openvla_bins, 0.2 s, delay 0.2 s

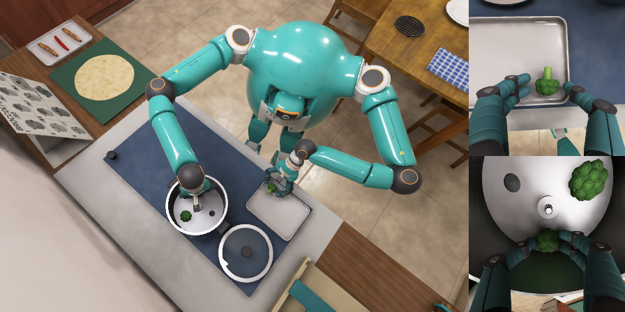R -131 127 907, -6 31 95, -98 15 -11, 34, tips 0 -25 146, 12 26 147, -12 26 146. L 157 124 1022, -35 63 70, -70 -67 25, 51, tips 0 35 146, 12 -33 147, -12 -34 147. Base. Camera 1028, 4 -40 -92

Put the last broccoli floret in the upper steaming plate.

128 128 128 128 128 128 78 128 124 128 128 132 128 128 132 128 128 128 128 128 128 128 41 128 127 128 128 128 128 128 128 128 128 128 128
